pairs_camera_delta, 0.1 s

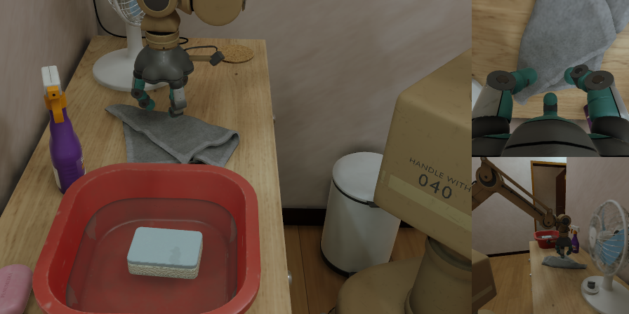R -135 -108 1039, -3 80 60, -46 52 -72, 42, tips 0 -31 120, 28 16 119, -27 16 120. Camera 624, 3 -80 -60

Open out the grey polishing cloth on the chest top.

position x=+30 y=+23 z=-28 rotation rx=+0.2 ry=-4.7 rz=-4.2 grip=-7 thumb thumb_x=+0 thumb_y=+3 thumb_z=-1 index index_x=-3 index_y=-1 index_z=+0 middle middle_x=+3 middle_y=-2 middle_z=+0
